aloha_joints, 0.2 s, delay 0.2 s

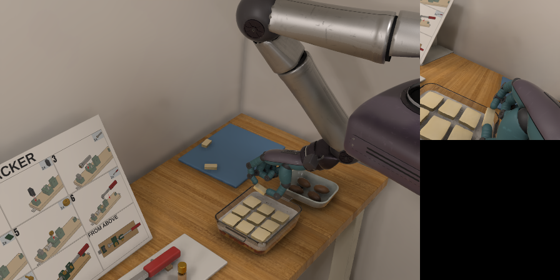R joints -28 90 -12 124 -8 -91 31, 369 130 60, 19 36 -91, 94 19 27, 15, tips 17 25 107, 17 66 108, 6 44 69, -10 41 61, -22 40 55. Torso joints 932. Camera -405 953 935, 63 -54 -55, -64 -77 3
[-0.491, 1.572, -0.214, 2.164, -0.136, -1.581, 0.544, 0.16, 0.017, 0.025, 0.107, 0.017, 0.066, 0.108, 0.006, 0.044, 0.069, -0.010, 0.041, 0.061, -0.022, 0.040, 0.055, 0.932]

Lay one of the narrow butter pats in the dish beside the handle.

[-0.489, 1.585, -0.216, 2.148, -0.140, -1.577, 0.544, 0.14, 0.017, 0.025, 0.106, 0.017, 0.064, 0.107, 0.006, 0.044, 0.068, -0.010, 0.041, 0.061, -0.021, 0.040, 0.056, 0.932]
